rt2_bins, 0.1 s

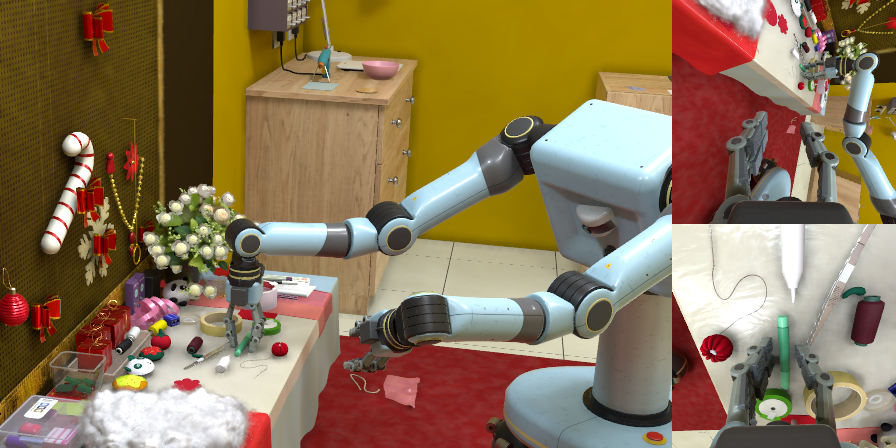R 729 -415 9, -1 0 -100, 70 -72 0, 30. L 749 -4 164, -7 -83 -56, -27 -52 81, 44. Camera 1718 1274 883, -56 -78 -30, -82 57 4

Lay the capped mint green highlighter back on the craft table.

0 128 128 132 128 128 128 183 128 128 128 128 128 128 148
